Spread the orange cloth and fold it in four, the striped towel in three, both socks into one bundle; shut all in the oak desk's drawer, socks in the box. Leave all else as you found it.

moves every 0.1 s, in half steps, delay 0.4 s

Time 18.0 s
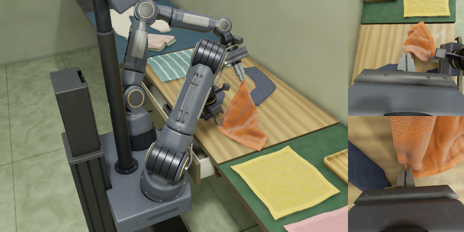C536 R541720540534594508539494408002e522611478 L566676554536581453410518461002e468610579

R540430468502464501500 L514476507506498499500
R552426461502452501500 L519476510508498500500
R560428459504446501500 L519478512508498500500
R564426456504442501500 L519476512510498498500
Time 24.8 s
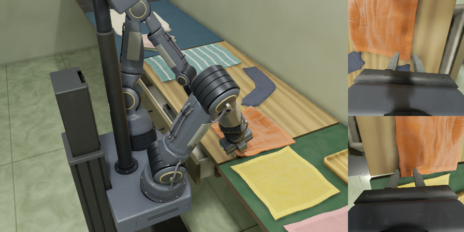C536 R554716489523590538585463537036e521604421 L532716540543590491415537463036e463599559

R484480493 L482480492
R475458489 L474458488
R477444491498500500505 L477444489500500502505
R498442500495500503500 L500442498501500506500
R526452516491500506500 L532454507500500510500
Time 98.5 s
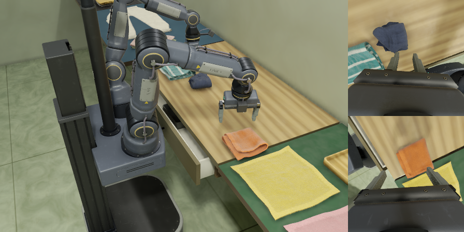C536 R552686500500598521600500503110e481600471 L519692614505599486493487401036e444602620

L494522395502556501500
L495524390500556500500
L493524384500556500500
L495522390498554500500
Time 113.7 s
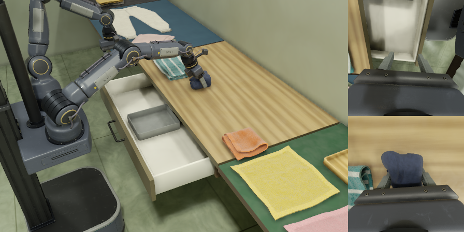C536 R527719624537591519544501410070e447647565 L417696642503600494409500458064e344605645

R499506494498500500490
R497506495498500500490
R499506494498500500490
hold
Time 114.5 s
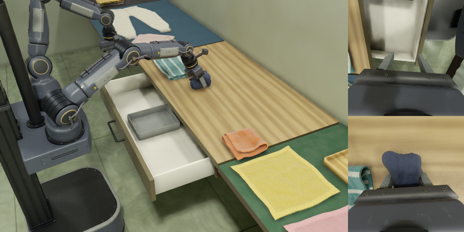C536 R528719624537591519544501410056e447647565 L417696642503600494409500458064e344605645

hold
R497506495498500500490
R499506494498500500494
hold
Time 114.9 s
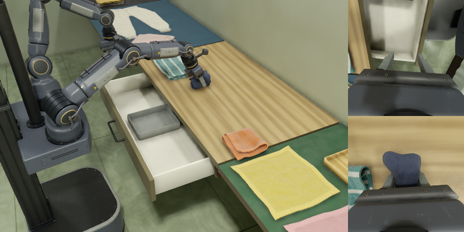C536 R528719624537591519544501410051e447647565 L417696642503600494409500458064e344605645

hold
R497506497
hold
hold
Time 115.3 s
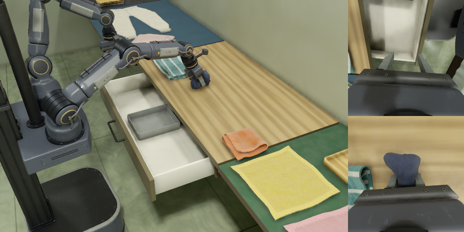C536 R527719624537591519545501410036e447646565 L417696642503600494409500458064e344605645

R497496497 L507502511
R495484495 L519504528502500501500
R488466493498496500500 L535508553
R476452487496488499500 L548510573505502503500
R459452475496474501500 L553512586507504503500
R442464464495460503500 L556514588506504501500
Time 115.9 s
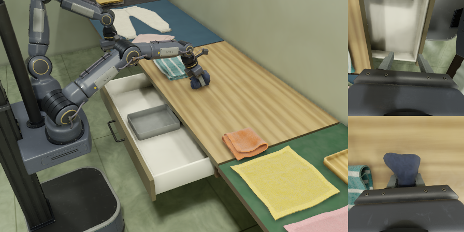C536 R527719624536591519544501410036e447646565 L418697644503600494409500458064e344605646

R427474453493448504500 L551512578506502501500
R419482451490440502500 L541510560504502501500
R416482448491436504500 L526506539
R415484446491436504500 L511502520502500500500
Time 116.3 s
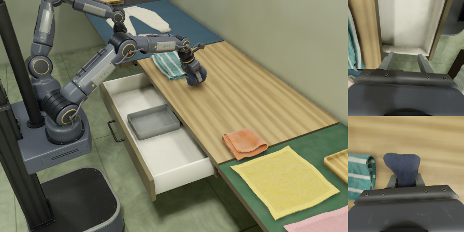C536 R521710620533592521556499417035e444637561 L429699660501600497408500460064e354610651

R415488446491438504500 L503498505
R413492447491438504500 L500498500502500500500
R411504447491438504500
R413518447491442504500
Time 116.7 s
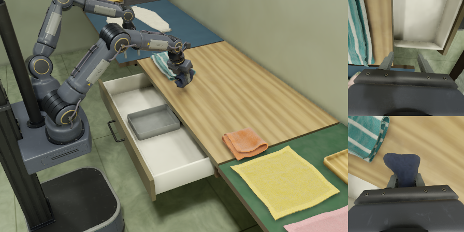C536 R504706610520594527586496450035e441622545 L436701672500600499408500461064e363617656

R411530445491444504500
R413538447491448504500
R419548451491452504500
R431556459493460504500
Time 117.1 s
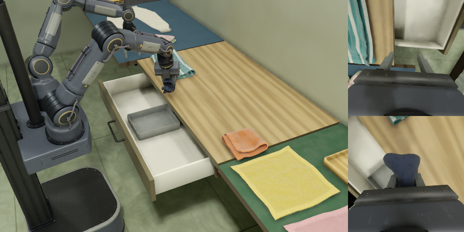C536 R486706599506596527600496493035e438615531 L437701672500600500408500461064e364618656

R454566472496474501500
R475576483498486500500
R490584492
R497586497
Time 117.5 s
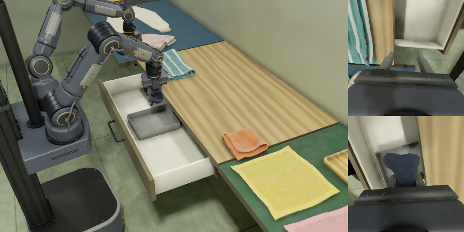C536 R468716588495598521595499530035e436612523 L437701672500600500408500461064e364618656

R500584498500500500500
R500572500
R500558498
R500546498
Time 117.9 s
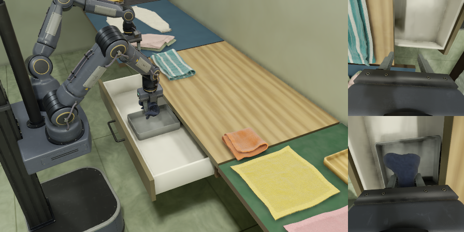C536 R463733585492598519592500539035e442617525 L437701672500600500408500461064e364618656

R498530500
R498518500500500500540
R498508499500500500540
R500502498500500500540
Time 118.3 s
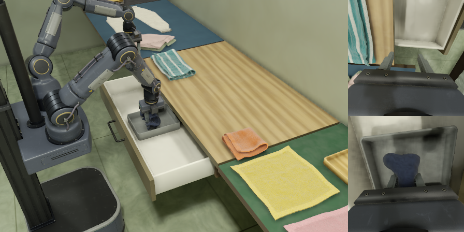C536 R464747585492598519592500539035e449626531 L437701672500600500408500461064e364618656

R500498498500500500540
R500498500500500500540
R500498500500500500536
hold
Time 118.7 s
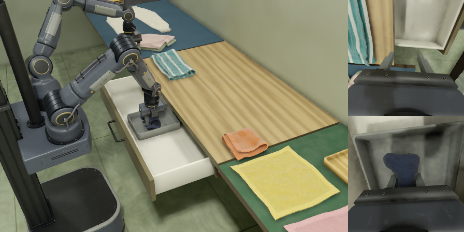C536 R463751585492598519592500539035e451629533 L437701672500600500408500461064e364618656

hold
hold
hold
hold
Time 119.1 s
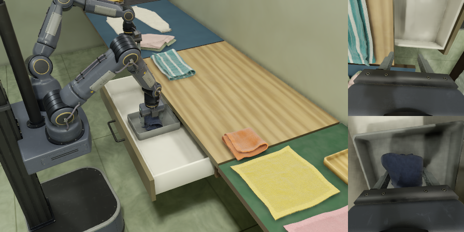C536 R464751585491598519592500539089e451629533 L437701672500600500408500461064e364618656

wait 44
R498488499
R498472499
R498448499
R498424500e466454479
R498404500 Le502506508
R498394500
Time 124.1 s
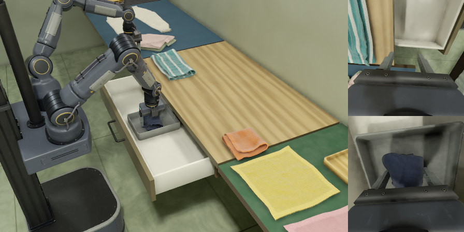C536 R464749585492598519592500539090e451629533 L437701672500600500408500461064e364618656

R498392509500500498500
R496398519498500499500 L500498498
R494418545493500497500
R491436568488500495500 L502500500
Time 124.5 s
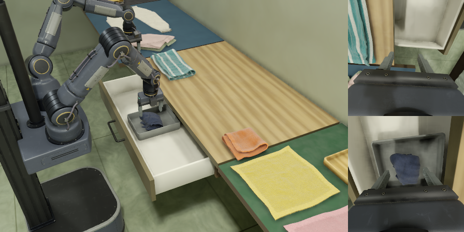C536 R463733585492598519592500539090e444619528 L437701672500600500408500461064e364618657

R488454589484500493500 L512502507
R489462601484500493500 L525504517501500498500
R494470604486500493500 L549510532503500493500
R503474598490500494474 L570516543504500491500
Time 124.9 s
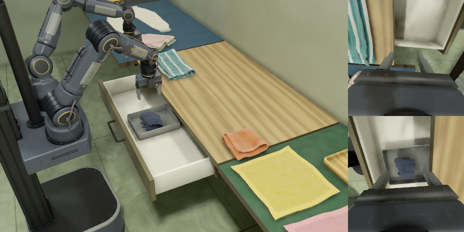C536 R463713592494599516592500539090e435611525 L437701672500600500408500461064e364618657

R520486594501500496500 L584520552504500491500
R541498593512500497500 L590520557504500491500
R558508589520502497500 L580518553506500490500
R568512587524502498500 L565514542504500491500
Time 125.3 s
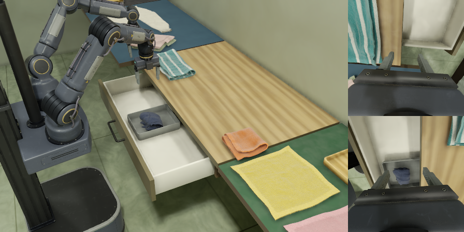C536 R461705614498600504592500539090e433614543 L445703678503600501408503461064e368622658

R567512583527502500500 L543508525503500493500
R561512574525500500500 L521504511
R548508554520500499500 L507498504
R533506537514500499500 L500498500502500500500
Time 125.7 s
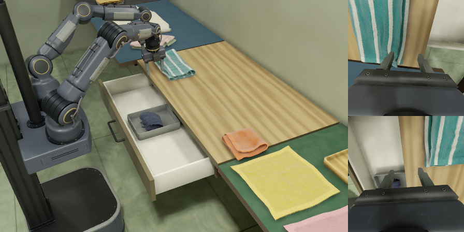C536 R471705634500599513592495538064e436624557 L463708689509600504408510461064e383636660

R516502517508502498500 L498498499
hold
hold
hold
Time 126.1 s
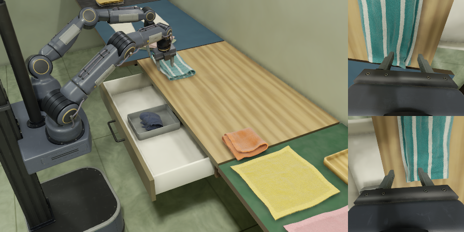C536 R482708648500596528592490537064e442638565 L467709692511599504409512461064e388642660

R500508502498500499500 L501508496
R501520504495502497500 L503520495500502500500
R502536508493502497500 L506534492500504500500
R504542507493502496500 L508542492
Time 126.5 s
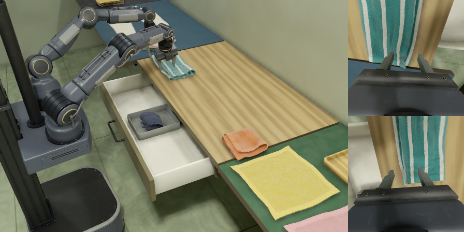C536 R484708649500596530593489536064e443640566 L467709692511599505409512461064e388642660

R503540505495502497500 L505540495500502500500
R500534502498502499500 L501534498
R500522500 L500520498
R500512498 L499512496
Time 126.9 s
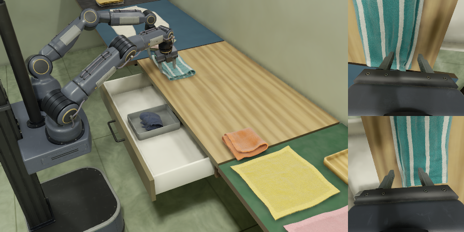C536 R484714651502597526593489535064e442644569 L468714691511599504408512463064e389644660

hold
hold
hold
R499508496498500500460 L499506496500502500460
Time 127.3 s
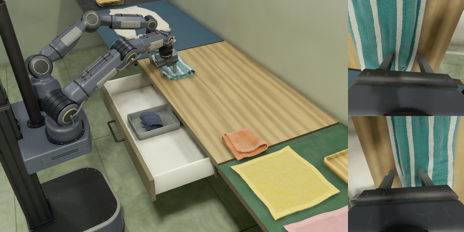C536 R485720652504597524593488534064e442648572 L469720691512599504408512463064e390647660

R499508496498500499460 L499506496500502500460
R500508498500500498460 L499506496500500500460
hold
L499506496500500500460
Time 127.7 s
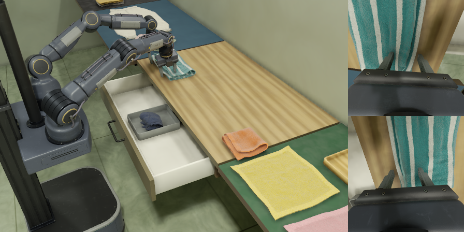C536 R485720652503597524593488534064e442649572 L469720691512599504408513463064e390647661

L497506497499502502490
R500506498500500500460 L495508497499502502490
R495506497498500500490 L495508497499500502490
R493508496499500502490 L495508495499500504490
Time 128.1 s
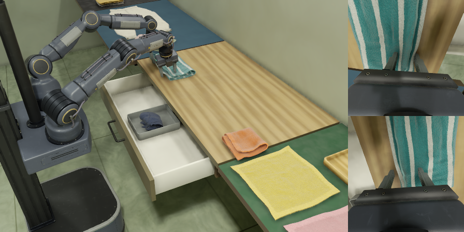C536 R485720652504597524593488534064e442649572 L470720691513599505408514463037e390647661

R495508495499500502491 L497508497499500502490
R495508495499498502491 L497508497500500502490
R497508497498498500490 L495508497499500502490
R495508497499500502492 L495510497499500502494
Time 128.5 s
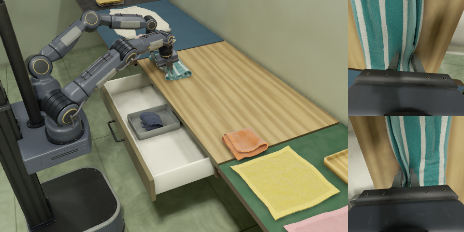C536 R485720652505597524593487534018e442649572 L469720691513599505408513463034e390647661

R497510497499500502494 L498510499499500502491
R499508496500500500490 L497510497499500502491
R499508496500500500490 L497510497500500502495
R500508498498500500490 L497510497500500502495
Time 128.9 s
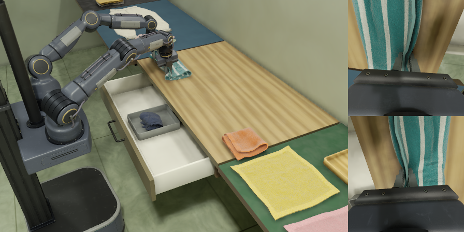C536 R485720652505597524593487534017e442648572 L469720691512599504408513463023e390647660

R497508497499500502495 L497510497499502502495
R497508497499500502495
R497510497499500502495 L497510497500500502500
hold
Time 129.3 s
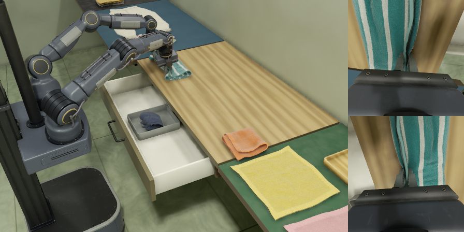C536 R485720652505597524593487534010e442648572 L469720691513599505408513463009e390647661

R497508497
L498510499499500502500
hold
hold
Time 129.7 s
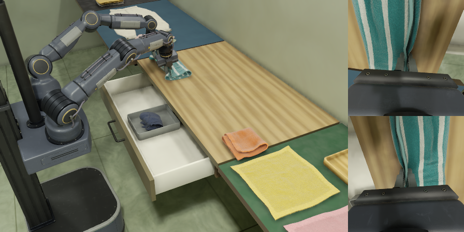C536 R485720652504597524593487534009e442649572 L469720691512599505408513464009e390647661

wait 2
R497498497 L497498497
R497486497 L497486497
R498462492500498500500 L498462492
R500438484 L500438484
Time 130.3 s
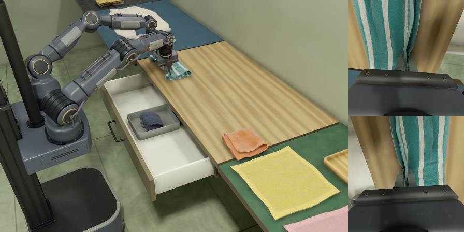C536 R485719652504597524593488534009e442649572 L469720691512599504408513463009e390647660

R502422465500500500500 L502420467
R505418450 L505414452
R510412436 L508410437
R508414428 L510412430
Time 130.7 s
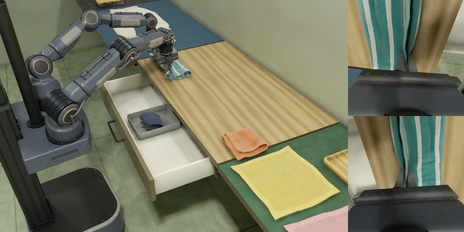C536 R485714651504597524593488534008e441647572 L469715690511599504408512463008e390645660

R506424421498500500500 L506422422
R502436413 L502436413
R496458404494498499500 L493460403500500502500
R490478396492498500500 L488478396499500502500
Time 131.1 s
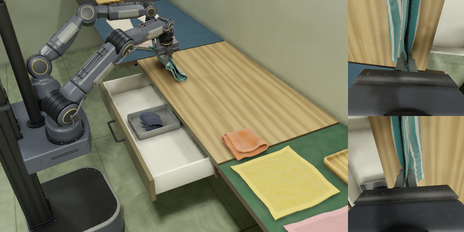C536 R487697641504597524593488534008e441635563 L471697680512599504408512463008e389637654

R486490388489498498500 L484490389
R485494384489500498500 L481494385499498502500e488472474
R484498389489498498500 L482496387
R483498387490498500500 L482498387499498502500
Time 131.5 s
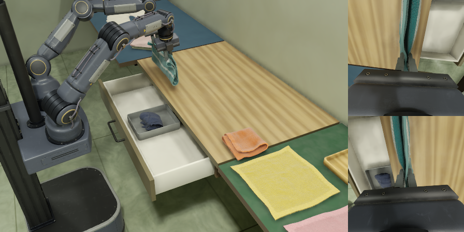C536 R487685622504598521593488535008e439622548 L471685661511599505408512463008e387627647

R483496387490498500500 L482498389
R483496387487498499500 L482496387499500502500
R484498389487498499500 L482496387499500502500
R486500390489498498500 L484498391499498502500
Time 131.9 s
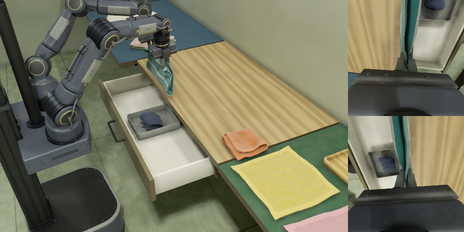C536 R484685598506599514592490537008e434612531 L468684637509599504408510462008e384620641

R495506390492498500500 L493508391497498503500
R506516396494500499500 L504518396
R522530400 L520530401496500499500
R532540402496498501500 L532540402493500497500
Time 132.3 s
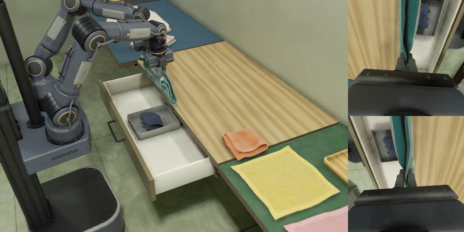C536 R481684574506600507592492539008e426605516 L464684612508600503408509462008e384616632

R538544407496498501500 L538544407493500497500
R538546407 L540546408493500497500
R539546406 L539548406495500497500
R539546406 L540548408495500497500
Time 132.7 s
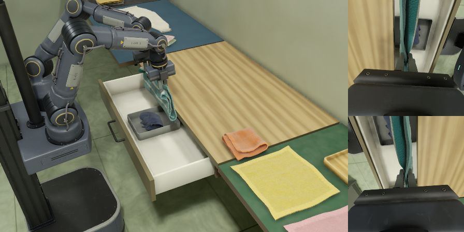C536 R484689551507600504592492539008e420603506 L467689590508600501408507461008e390618622

R538548407 L540548410493500497500
R535548414 L538548417
R529556431 L529556431497500497500
R521564450 L521566450
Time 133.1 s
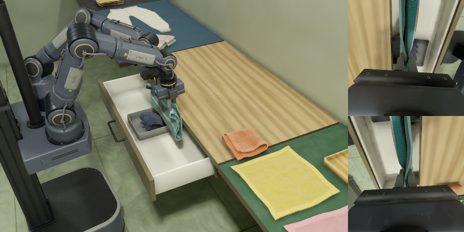C536 R493699531506600503592493539008e423605503 L475699570509600497408507461008e401627610

R507576470 L510576473500500500500
R495580487 L497580488504498501500
R484578493 L484578493507498503500
R475574489 L473576492507500503500
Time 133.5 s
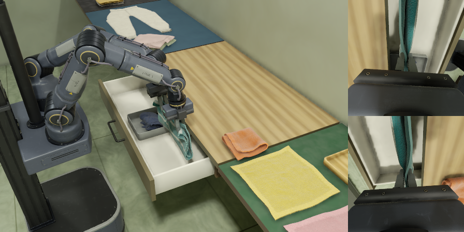C536 R500711515506600503592493539008e430610500 L483711553510599495408507461008e409640596

R466570487 L466572487507500503500
R462564486 L462566486507500503500
R459558483 L459558485505500503500
R457550482 L457548485
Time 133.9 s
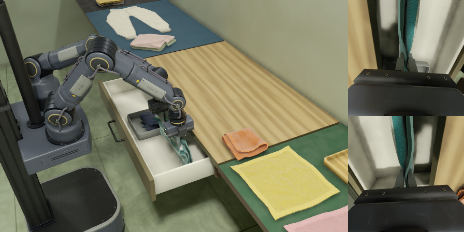C536 R499729511506600503592493539008e437616499 L482728550508600498408507460008e412649591

R457540483 L457540485e501502498
R459534485 L459534485e500502498
R468526487 L466526487e501504498
R480514492500500500531 L478516493500500500532e501502494
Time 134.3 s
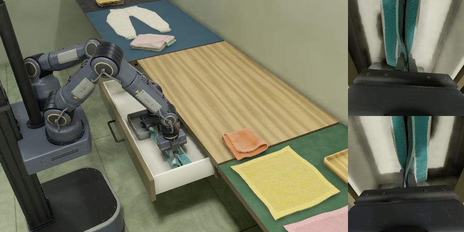C536 R491743508507600503592493539008e441620498 L474742546507600502408507461008e412652587

R489506496 L487506497
L494502499
hold
hold
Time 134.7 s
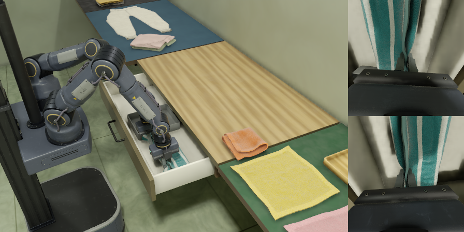C536 R484749505507600503592493539008e442622496 L467749543507600502408507461008e412651587

hold
hold
hold
hold
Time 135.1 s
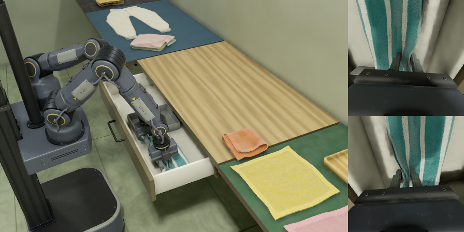C536 R483750504507600503592493539033e443622496 L466750543507600503408508461035e412651586

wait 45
R497498503 L497498503
hold
hold
hold
hold
R494488499 L496488499
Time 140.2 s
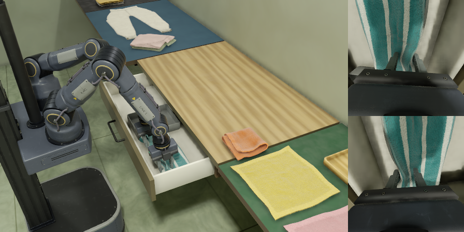C536 R483750505507600503592493539039e443622496 L466750543507600502408507461040e412651587

R489474496 L491476496
R486452495 L486452495
R486432495 L485430495
R489408498 L487408497
R494398499 L492398500
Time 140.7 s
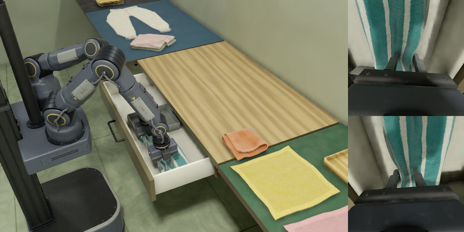C536 R483750505507600503592493539039e442622496 L466749543507600502408507461040e411650587

R500394502500504500500 L493392506500500502500
R511398502500510502500 L489398513500500502488
R530416503501524504500 L475416533499498502500
R549434507501538504500 L459432553499498502500
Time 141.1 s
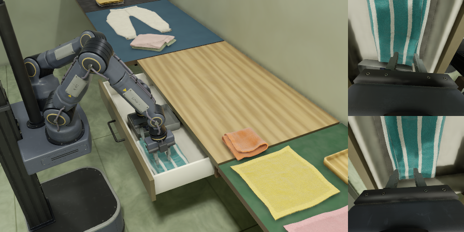C536 R481736503507600503592493539039e432613495 L464736542507600502408507461040e408641588

R568452509499552504500 L445446573499498504500
R576464507499558504500 L439458580497498507500
R582468507501562504500 L435462589497496507500
R582468509501564504500 L433466592497496507500
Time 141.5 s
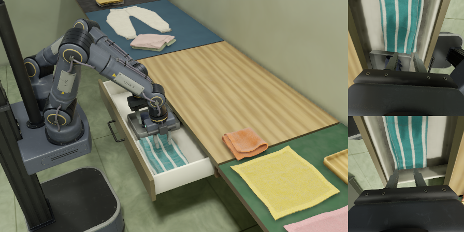C536 R484715504506600502595493531039e420606495 L461715545506600502408506461040e402630593

R583472511500564502500 L430472595499496504500
R588478514501562496515 L428480603
R593490521503558487500 L426488606500496502500
R601500527504558481500 L422490613500494502500
